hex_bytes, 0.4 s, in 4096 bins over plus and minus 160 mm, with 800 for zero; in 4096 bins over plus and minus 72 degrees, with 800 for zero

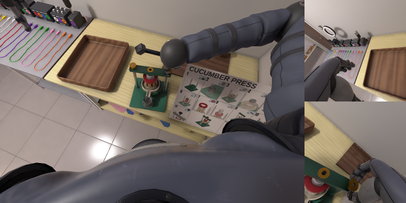R 71 446 351, 0 100 0, 28 0 96, 25, tips 14 24 125, 25 65 126, 6 64 125, -10 43 56, -22 42 51. L -368 228 375, 0 100 1, 46 1 -89, 96, tips 15 12 123, 21 -106 124, 4 -106 125, -13 -107 122, -28 -104 102. Base. Head -12 66. Camera 658, 0 91 41, 100 0 0

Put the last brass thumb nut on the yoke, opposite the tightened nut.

80C7F98088077F6313A468107F78017F183D7F28008498018077EC8467FA7E38377FE801804800800800000800800800800800800800800800800800800800800800800800800800800
